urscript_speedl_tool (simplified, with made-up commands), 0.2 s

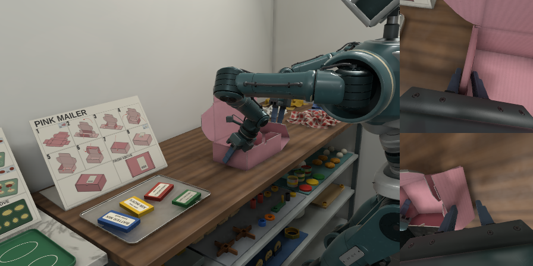R 315 468 1490, -20 96 -22, 66 29 69, 43. L 86 532 1253, -50 84 21, 65 20 74, 25. Base. Camera 1340, -1 32 95, 100 4 0

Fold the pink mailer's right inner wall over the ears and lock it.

right: speedl(in_tool([-0.003, -0.093, 0.038, 0.68, -0.03, -0.01]), a=5)
right: rq_move(81)
left: speedl(in_tool([0.000, 0.000, 0.000, 0.00, 0.00, 0.00]), a=5)
left: rq_move(199)
set_base([0.000, 0.000, 0.00])
